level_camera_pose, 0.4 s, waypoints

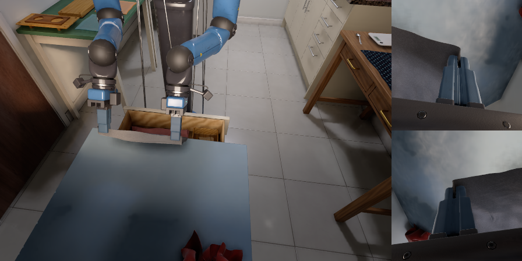R -271 505 431, -7 82 -57, 9 58 81, 2. L -48 505 406, -6 82 -57, -9 -58 -81, 2. Base. Camera 727, 2 76 65, 100 -3 0
R432626358493582443509558581002 L488626351494582443491442419002 B500500500

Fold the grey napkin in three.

R431631348492576436508565576003 L487631342494576436492436424003 B500499500
